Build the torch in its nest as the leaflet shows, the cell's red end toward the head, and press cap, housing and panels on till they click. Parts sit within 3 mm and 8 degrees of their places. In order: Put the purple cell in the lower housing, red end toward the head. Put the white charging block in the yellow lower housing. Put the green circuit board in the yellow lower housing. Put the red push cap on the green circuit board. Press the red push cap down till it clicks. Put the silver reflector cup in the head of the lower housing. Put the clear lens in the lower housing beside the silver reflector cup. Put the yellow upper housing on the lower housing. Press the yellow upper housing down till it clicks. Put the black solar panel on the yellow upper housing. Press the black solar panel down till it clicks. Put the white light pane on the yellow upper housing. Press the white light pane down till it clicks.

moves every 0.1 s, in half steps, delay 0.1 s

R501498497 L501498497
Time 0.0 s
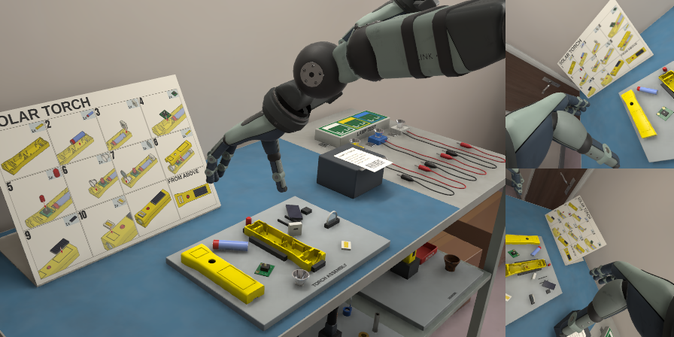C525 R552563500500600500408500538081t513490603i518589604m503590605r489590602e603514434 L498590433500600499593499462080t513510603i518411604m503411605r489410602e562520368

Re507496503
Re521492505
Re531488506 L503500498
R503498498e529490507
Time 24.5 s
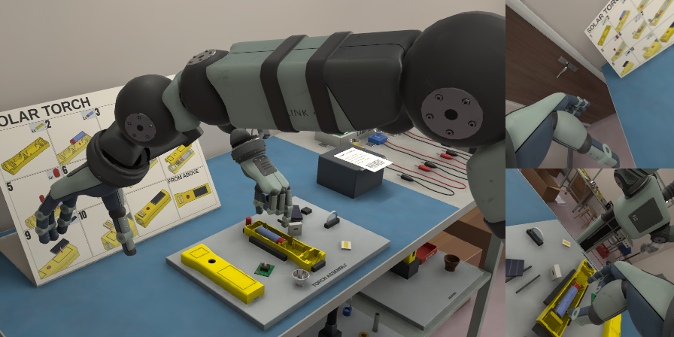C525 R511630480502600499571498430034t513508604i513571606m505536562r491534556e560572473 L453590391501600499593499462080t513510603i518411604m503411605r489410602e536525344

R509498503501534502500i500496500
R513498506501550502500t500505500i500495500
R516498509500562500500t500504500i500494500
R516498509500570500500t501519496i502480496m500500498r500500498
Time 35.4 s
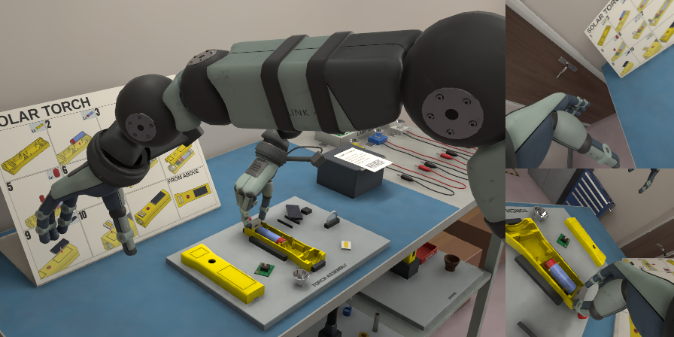C525 R503637488500600500431500427019t513518605i512561606m506538552r492536547e581558491 L453590391501600499593499462080t513510603i518411604m503411605r489410602e536525344

Rm500500505r500499504
R501496497m500500506r500500505
R501492497m500500505r500499505
R502484492502498499500m500500504r500499504
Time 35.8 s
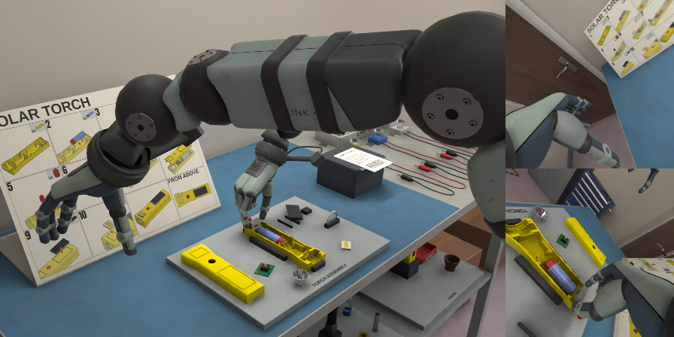C525 R503637488500600500431500427020t513517605i512562606m506537559r492535552e581558491 L453590391501600499593499462080t513510603i518411604m503411605r489410602e536525344

R505476482502494499500m500500503r500499503
R508472466500488500500t500504500i500495500m500500502r500500502
R510476447500480500500t500503499i500496499
R512484432500474500500t500508499i501492499m500500499r500500499
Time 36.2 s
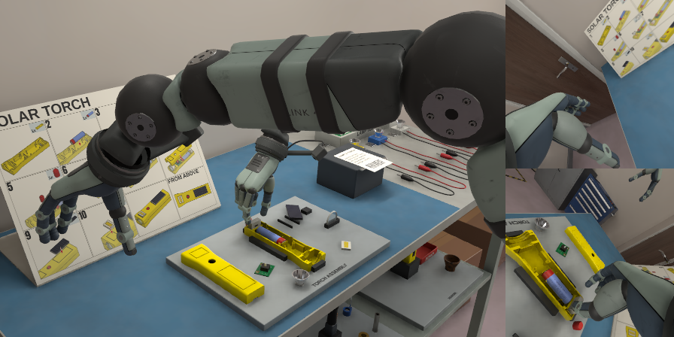C525 R504632481501600500438501422016t513519605i513559605m506537562r492534555e581553489 L453590392501600499593499462080t513510603i518411604m503411605r489410602e536525344

R514492421500470500500t500502500i500498500m500500501r500500501
R515498418498468501500i500499500r500500501
R514504421498470501500t500504499i500495499m500500499r500500499
R514510431500474500500t500499500i500499500m499500500r500499500
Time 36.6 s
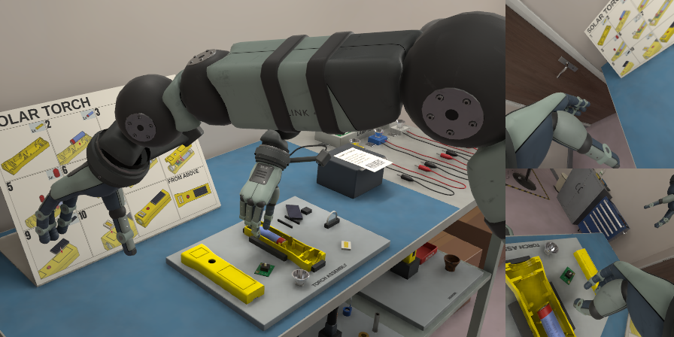C525 R506632467500600500455500411012t513522604i513556605m506537562r492534556e579550485 L453590391501600499593499462080t513510603i518411604m503411605r489410602e536525344

R510516447500480500500t500504499i500496499r500500499
R505516465500488500500t500499501i500503501m500500501r500500501
R503514483500494500500
R503508493
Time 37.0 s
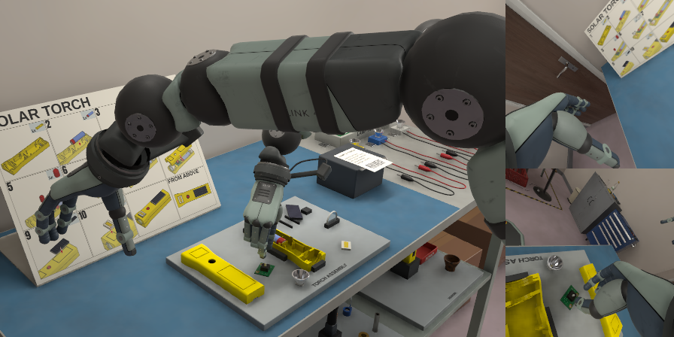C525 R508635457501600500467501406010t513524604i513555605m505537562r492534555e575550481 L453590391501600499593499462080t513510603i518411604m503411605r489410602e536525344

Rt500499500
hold
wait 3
R503504501
R503510501
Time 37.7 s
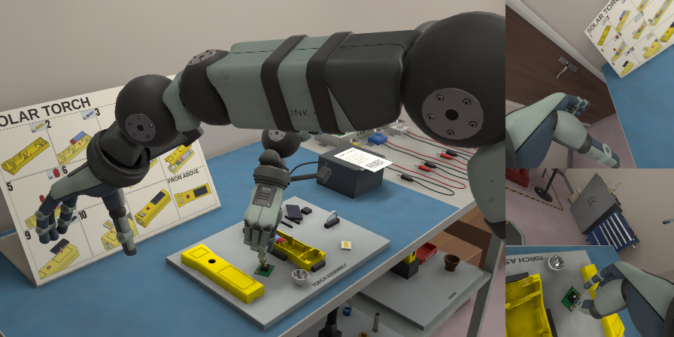C525 R508636457501600500467501406011t513523604i513556606m506537562r492534556e575551482 L453590391501600499593499462080t513510603i518411604m503411605r489410602e536525344

R502516499
R500518500
R501518502
R503518501
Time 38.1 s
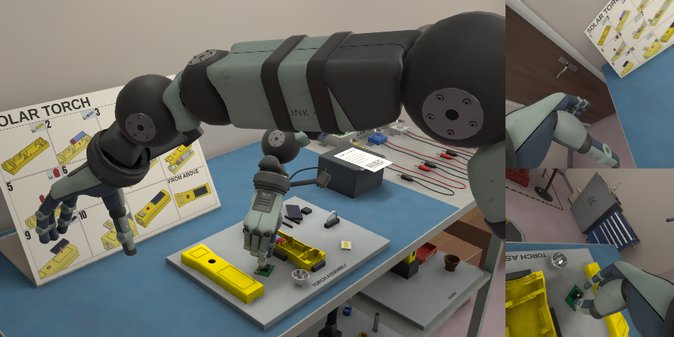C525 R508640457501600500467500406011t513523604i513556606m506537562r492534556e573553482 L453590391501600499593499462080t513510603i518411604m503411605r489410602e536525344

R503514498e494518506
R502508499
R502502499
hold
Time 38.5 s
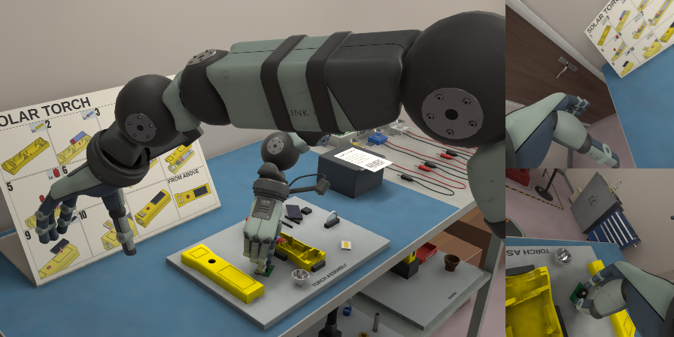C525 R508642457501600500467500406011t513523604i513556606m506537562r492534556e573555483 L453590391501600499593499462080t513510603i518411604m503411605r489410602e536525344

Rt500502500i500498500
Rt500505500i500494500
hold
Rt500502499i500497499
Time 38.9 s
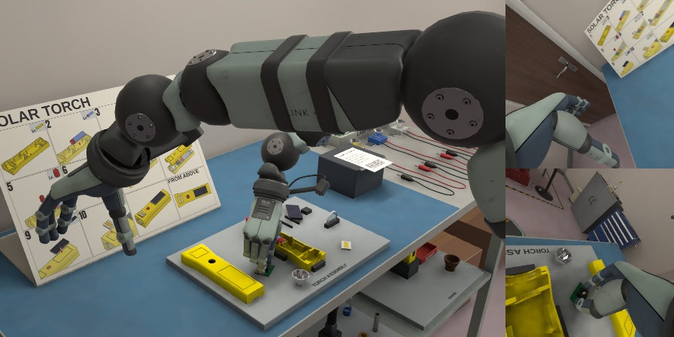C525 R508642457500600500467500406009t513524605i513555606m506537562r492534556e573555483 L453590391501600499593499462080t513510603i518411604m503411605r489410602e536525344

R502500499499500498500t500506498i501494497m500500498r500500498
Rt500508498i501492497m500500497
Rt500507498r500500497
R502494499t501506499m500500497
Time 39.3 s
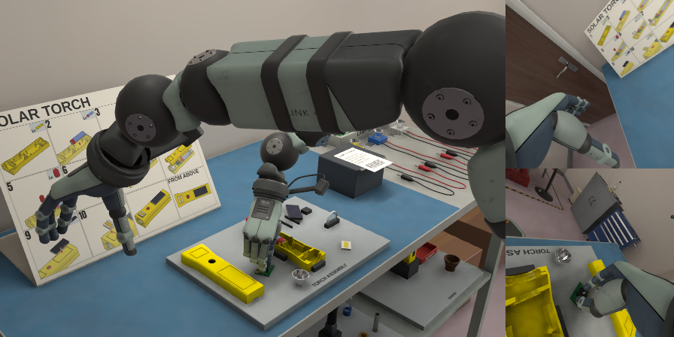C525 R508642457501600500467500406004t513527604i513550604m506537560r492534554e573555483 L453590391501600499593499462080t513510603i518411604m503411605r489410602e536525344

R503488498t501507498i501493498r500500498
R503476498m500500497r500500498
R502466499t500508498i501492498r500500498
R502466499
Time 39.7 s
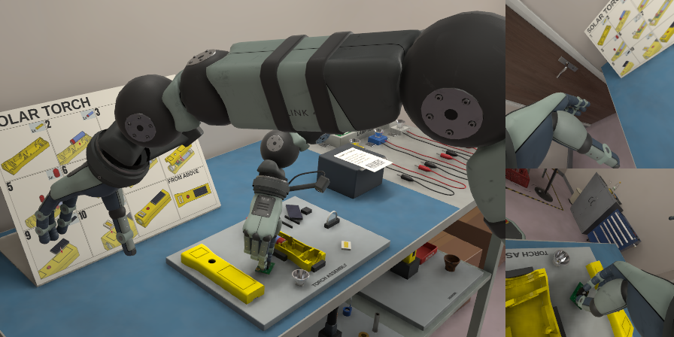C525 R508639457501600500467500406003t513528604i513550605m506537557r492534551e574552482 L453590391501600499593499462080t513510603i518411604m503411605r489410602e536525344

R502474499m500500498r500500498
R502486499
hold
Rt501509497m500500498r500501498
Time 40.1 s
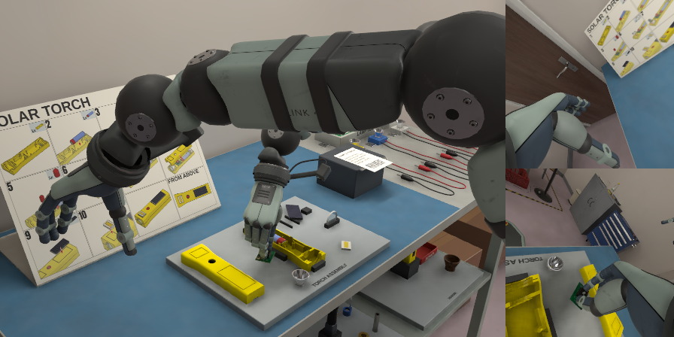C525 R508635457501600500467500406003t512528604i513550605m506537555r492534549e575551482 L453590391501600499593499462080t513510603i518411604m503411605r489410602e536525344

hold
hold
R507498503500504500500
R510498508500508500500t501508498i501491497m500501499r500501499
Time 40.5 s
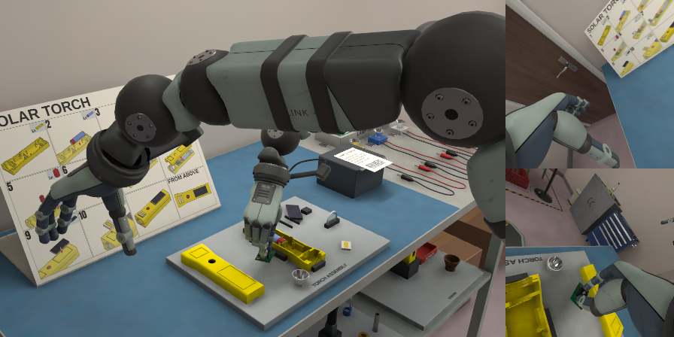C525 R508635457501600500467500406003t512528604i513550605m506537553r492535548e576550482 L453590391501600499593499462080t513510603i518411604m503411605r489410602e536525344

R517496515498516501500
R523496523498524501500
R530496530500530500500
R534496533499532498500
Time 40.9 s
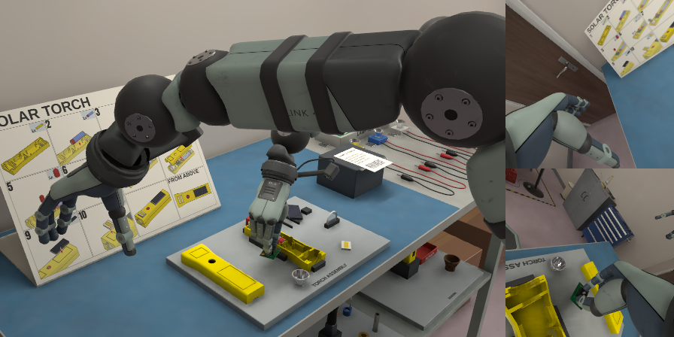C525 R512634461501600499454500411004t512528604i513550605m506538553r492536547e582548487 L453590391501600499593499462080t513510603i518411604m503411605r489410602e536525344

R536496531499534498500
R533498531499534498500
R528500527498528501500
R522504522500522500500
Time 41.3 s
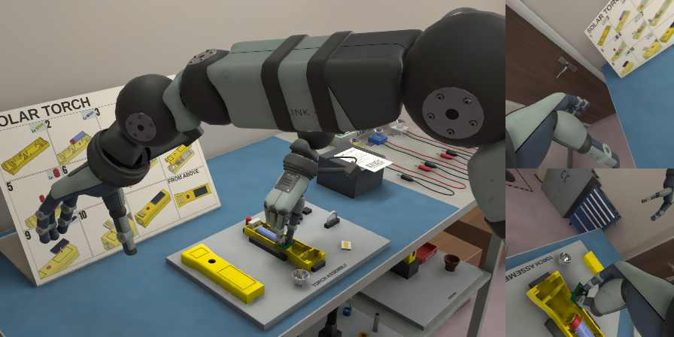C525 R519634468501600498434499425004t512528604i513550605m506538553r492536547e592546492 L453590391501600499593499462080t513510603i518411604m503411605r489410602e536525344

R515504512500514500500
R508504504500506500500
R503502501500502500500
hold
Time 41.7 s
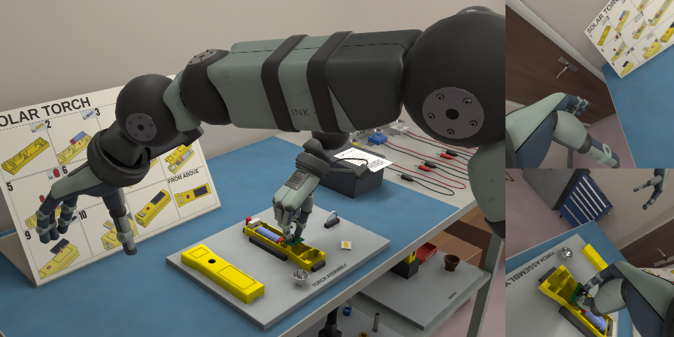C525 R521635470501600497427499431004t512528604i513550605m506538553r492536547e595546493 L453590391501600499593499462080t513510603i518411604m503411605r489410602e536525344

hold
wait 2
R502500496
R504502495
R504504495
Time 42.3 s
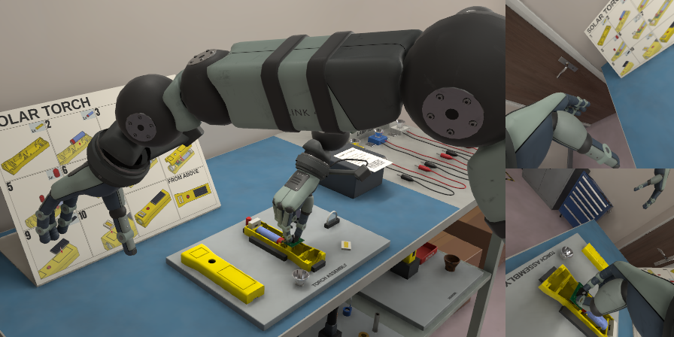C525 R521636470501600497427499431004t512528604i513550605m506538553r492536547e594546493 L453590391501600499593499462080t513510603i518411604m503411605r489410602e536525344

R503506498
R502508499
R502508499
R501506497
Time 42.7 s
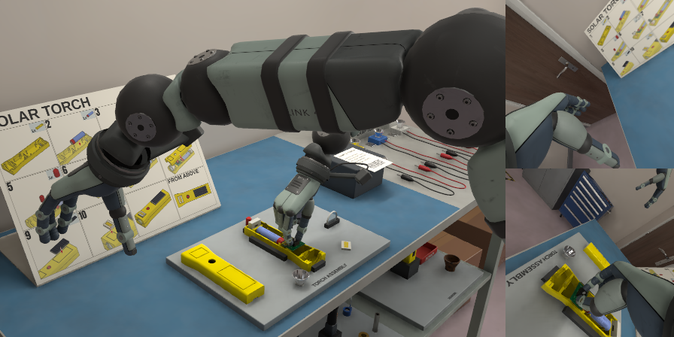C525 R521637470501600497427499431004t512528604i513550605m506538553r492536547e594547493 L453590391501600499593499462080t513510603i518411604m503411605r489410602e536525344

Rt502508497r500501500
R502500499
hold
hold
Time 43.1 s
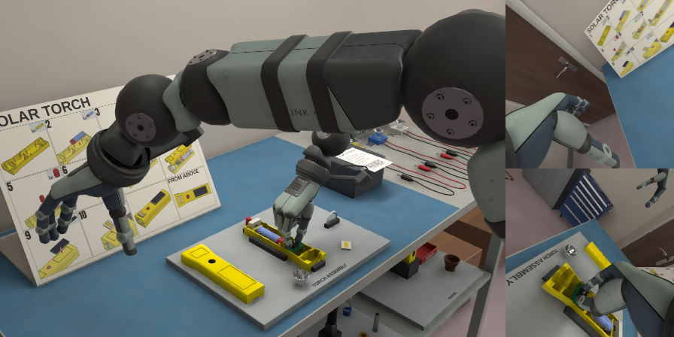C525 R521638470501600497427499431004t513528604i513550605m506538553r492537547e594547493 L453590391501600499593499462080t513510603i518411604m503411605r489410602e536525344

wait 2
Rt501504499i501496499
Rt500500501i500499500
Rt500499500i500501500
hold
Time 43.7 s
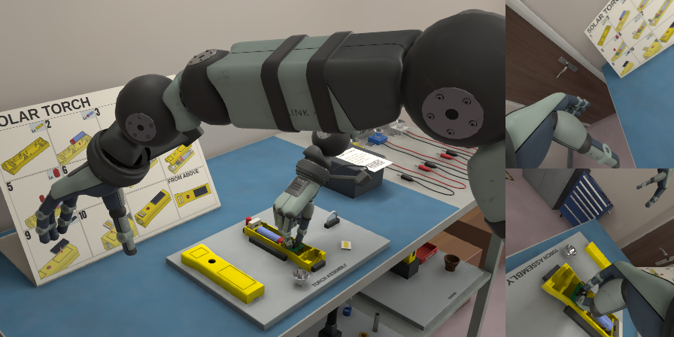C525 R521638470501600497427499431006t513526604i513551605m506538553r492537547e594547493 L453590391501600499593499462080t513510603i518411604m503411605r489410602e536525344

Rt500499499i500501499
Ri500501500
Rt500499500i500501500
hold
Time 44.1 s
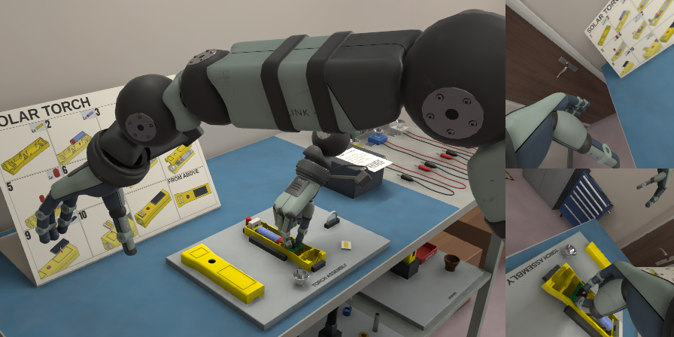C525 R521638470501600497427499431007t513526604i513552605m506538553r492537547e594547493 L453590391501600499593499462080t513510603i518411604m503411605r489410602e536525344

R501496497i500502500m500500502r500498503
R501490497t500499500m500499506r500499504
R494480506m500499504r500499504
R486472519i500501500m499499506r500499505
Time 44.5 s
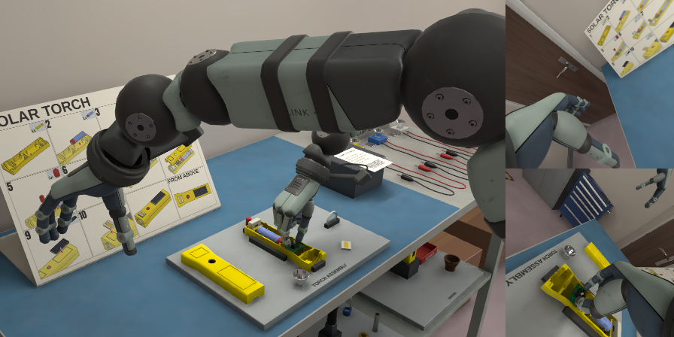C525 R521636470501600497427499431009t513525604i513554605m506537557r492535550e594547493 L453590391501600499593499462080t513510603i518411604m503411605r489410602e536525344

R470470537500498500500t500498500i500502500m499501503r500499504
R453476556503496501500t500498501m500501503r500499504
R441488571503496501500m500500502
R438500576503496501500
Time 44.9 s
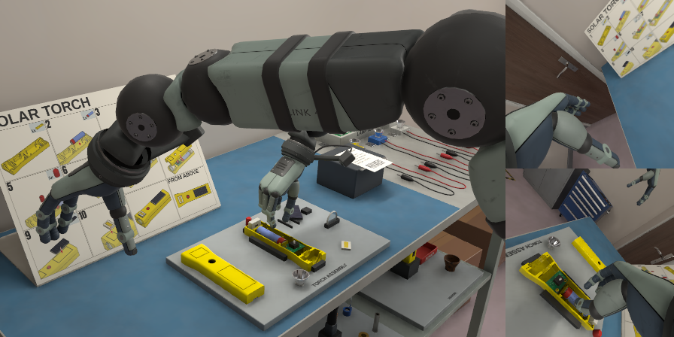C525 R513632480501600498429499430012t513523604i513556605m505538560r492534555e591547492 L453590391500600499593499462080t513510603i518411604m503411605r489410602e536525344

R443508570503496501500
R456514556503496501500m500500501
R472518538m500500501
R486516519
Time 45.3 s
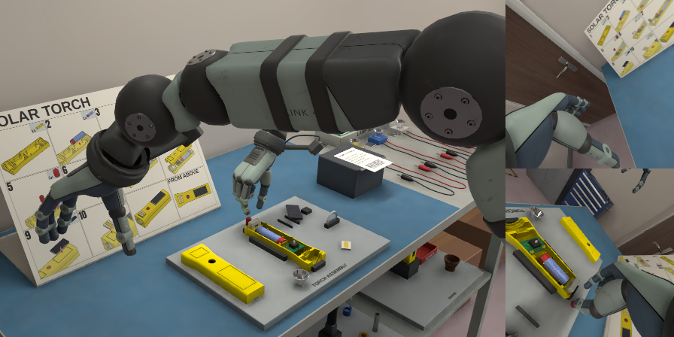C525 R501635494501600499431500428012t513522605i513556605m505537562r492534555e579561491 L453590392501600499593499462080t513510603i518411604m503411605r489410602e536525344

R496508505501500502500
R500502500
hold
hold
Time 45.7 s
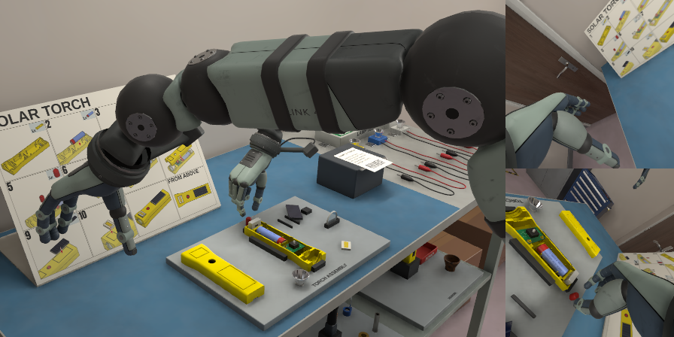C525 R500636495500600499431500428012t513522605i513556605m505537562r492534555e578563491 L453590391501600499593499462080t513510603i518411604m503411605r489410602e536525344

hold
R502498496
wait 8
R502502499
R502506499
R502512499
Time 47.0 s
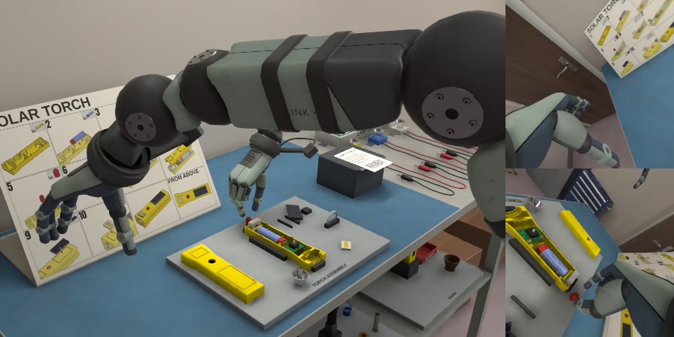C525 R500637495501600499431500428012t513522605i513556605m505537562r492534555e578563491 L453590391501600499593499462080t513510603i518411604m503411605r489410602e536525344

R502516499
R503516498
R503514498
R502510499
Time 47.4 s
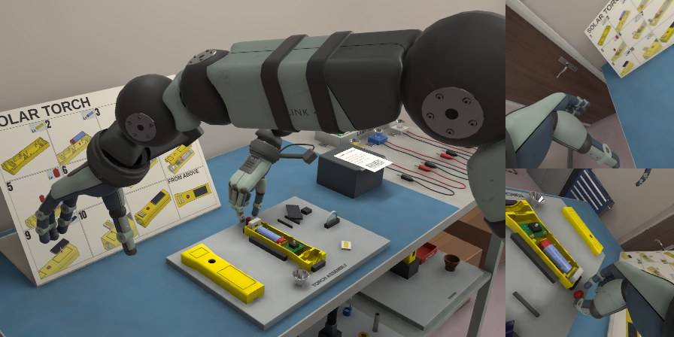C525 R500640495501600499431500428012t513522605i513556605m505537562r492534555e577565491 L453590392501600499593499462080t513510603i518411604m503411605r489410602e536525344

R502506499
hold
hold
Rt500503500
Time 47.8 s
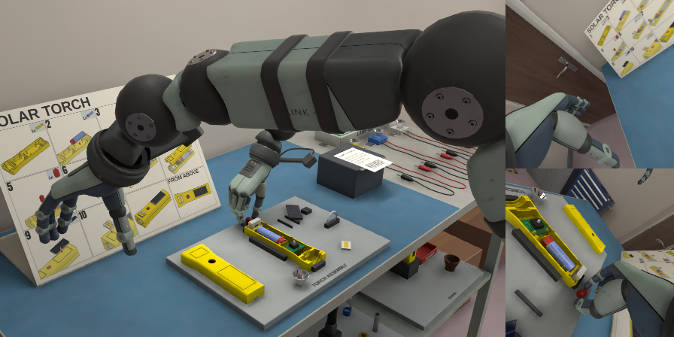C525 R500642495500600499431500428012t513522605i513556605m505537562r492534555e577566491 L453590391501600499593499462080t513510603i518411604m503411605r489410602e536525344

Rt500506500i500496500
hold
Rt500506500
Rt500505500i500496500
Rt500505499i500496500
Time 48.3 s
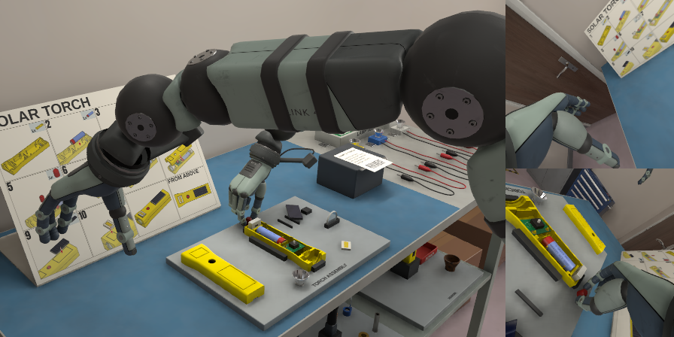C525 R500642495500600499431500428004t513528605i513553605m505537562r492534555e577566491 L453590391501600499593499462080t513510603i518411604m503411605r489410602e536525344

Ri500497500
Rt500505499i500497499
Rt501508497i501492497m500500497r500500498
hold
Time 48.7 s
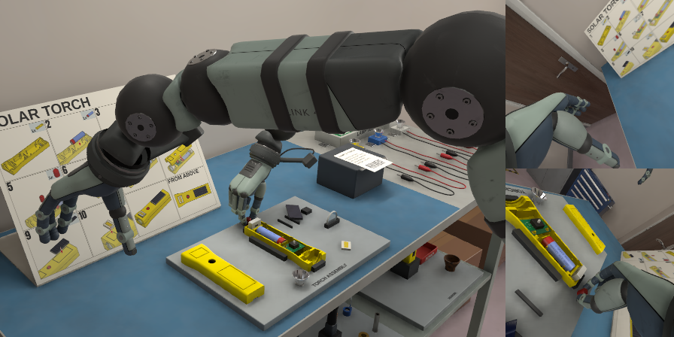C525 R500642495500600499431500428001t513531605i513552606m505537562r492534555e577566491 L453590391501600499593499462080t513510603i518411604m503411605r489410602e536525344

Rt501509497i502491497r500500497
R502494496m500500497
R502488496i501492498r500500498
R501474497m500500497r500500498
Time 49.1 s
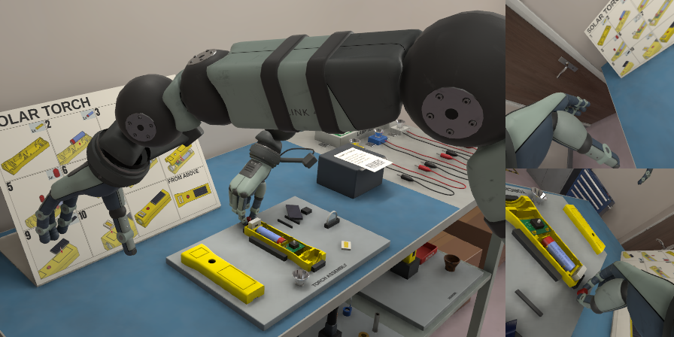C525 R500641495500600499431500428000t513531604i514551605m505537558r492534552e577565491 L453590392501600499593499462080t513510603i518411604m503411605r489410602e536525344

R502464499
R502466499m500500498r500500498
R503476498
R502488496m500500498r500500498
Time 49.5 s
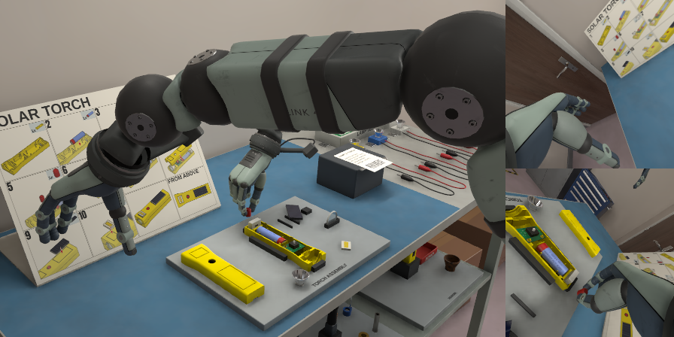C525 R500636495500600499431500428000t513531604i513551605m505537556r492534551e578562490 L453590391501600499593499462080t513510603i518411604m503411605r489410602e536525344

hold
hold
R506492494m500501498r500501499
R513486487500504500500
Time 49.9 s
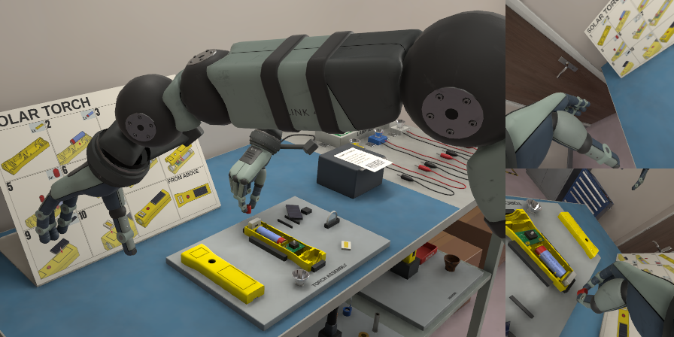C525 R500634495501600499431500428000t513531604i513551605m505537554r492534549e578561490 L453590392501600499593499462080t513510603i518411604m503411605r489410602e536525344

R525484473498508501500
R537484458498512501500e541460511
R548486446498516504500r500501499
R556492436498518504500
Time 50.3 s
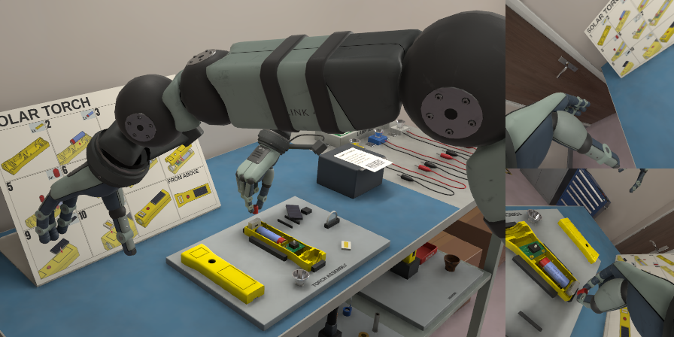C525 R506631489500600499426499433001t513531604i513551605m505538552r492535548e588552493 L453590391501600499593499462080t513510603i518411604m503411605r489410602e536525344

R561496433497520502500
R556498433497520502500
R549502443497516502500
R538506455498512501500
